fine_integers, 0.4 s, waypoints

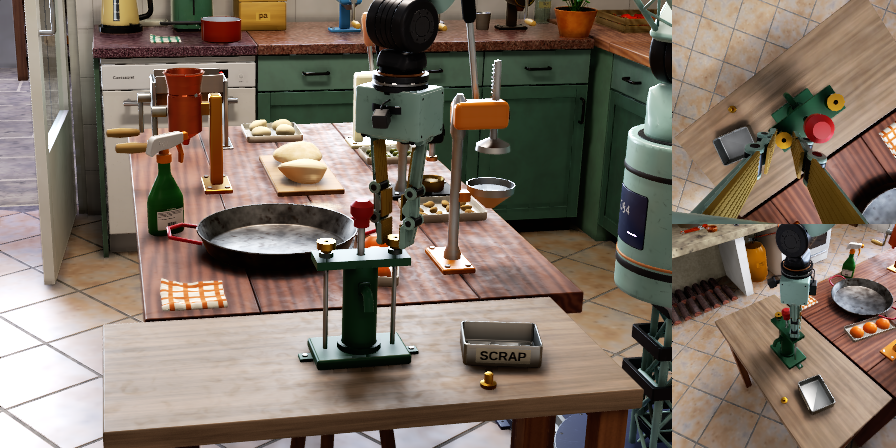R 763 434 981, 0 0 -100, 72 -70 0, 29. Camera 1190 2127 1562, -18 -93 -31, -98 18 1
76331,43407,98058,-28916,-12197,-17,2869

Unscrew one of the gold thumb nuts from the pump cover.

76247,43300,98058,-29534,-10615,-24,4198
